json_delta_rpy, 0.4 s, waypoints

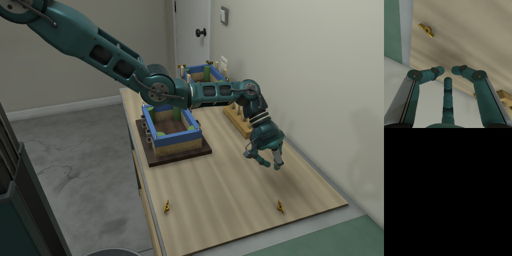R 655 -137 114, 32 -8 -94, 6 100 -7, 18, tips 0 -18 152, 15 9 153, -15 9 152. Base. Camera 202 -697 709, 26 79 -56, 95 -32 -2

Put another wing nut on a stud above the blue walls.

{"arm": {"position": {"x": -8.9, "y": -53.3, "z": -12.4}, "rotation": {"roll": -5.6, "pitch": 7.1, "yaw": 24.1}, "grip": 0.13, "thumb": {"thumb_x": 0.0, "thumb_y": 0.0, "thumb_z": 0.5}, "index": {"index_x": 0.5, "index_y": -0.1, "index_z": 0.1}, "middle": {"middle_x": -0.2, "middle_y": 0.3, "middle_z": 0.1}}}
